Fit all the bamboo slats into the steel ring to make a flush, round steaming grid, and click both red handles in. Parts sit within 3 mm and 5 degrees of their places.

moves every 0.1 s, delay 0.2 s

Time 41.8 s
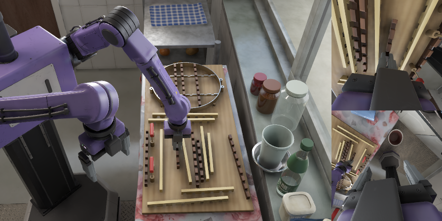C547 R462675366500600500432500427094e379633367 L506759446501600500400501497008e462633456

L491492557
L489494564
L488495565
L487496565
L487497564
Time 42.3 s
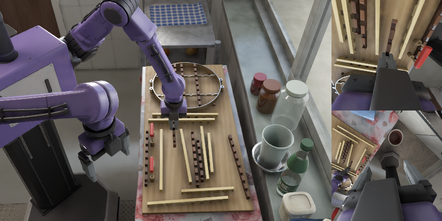C547 R462675366500600500432500427094e378633366 L502755470500600499400500497008e464625472

L488498565e501492539
L488499565e500494539
L489500566
L488500566
L488501566
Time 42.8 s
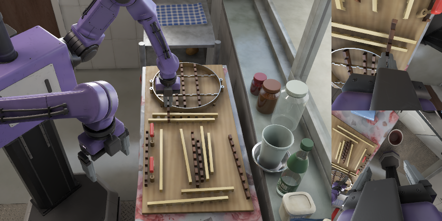C547 R462675366500600500432500427094e378633366 L497753499500600499400500497008e465621492

L488502565
L489504559
L491504550
L494504536
L496504523
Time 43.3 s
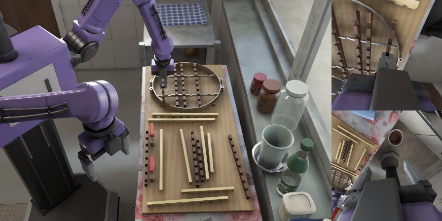C547 R462675367500600500432500427094e378633366 L492754525500600499400500498008e464621509

L499502510
L500500502
hold
hold
hold
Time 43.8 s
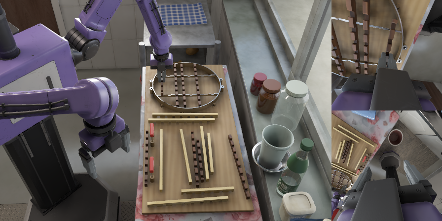C547 R462675368500600499432500427094e378633366 L491756534500600499400500497008e463622514

L500501499
hold
L501505501
L501510501
L501514501
